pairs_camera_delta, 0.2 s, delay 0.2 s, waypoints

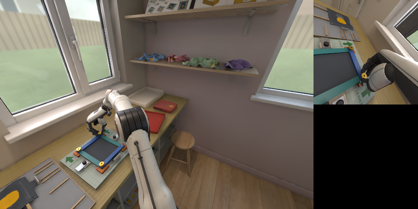R -402 194 848, 0 86 50, -98 9 -15, 15, tips 21 48 176, 34 85 178, 8 84 177, -14 61 79, -31 60 72. Base. Camera 1452, 0 -87 -49

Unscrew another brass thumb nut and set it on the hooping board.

position x=+0 y=-2 z=-2 rotation rx=-1.1 ry=-7.0 rz=-3.9 grip=-14 thumb thumb_x=+2 thumb_y=+16 thumb_z=-5 index index_x=-2 index_y=-9 index_z=-3 middle middle_x=+0 middle_y=-7 middle_z=-3 ring ring_x=+0 ring_y=+0 ring_z=+0 little little_x=+1 little_y=+0 little_z=+0 | base forward=+0 left=+0 turn_left=+0.0
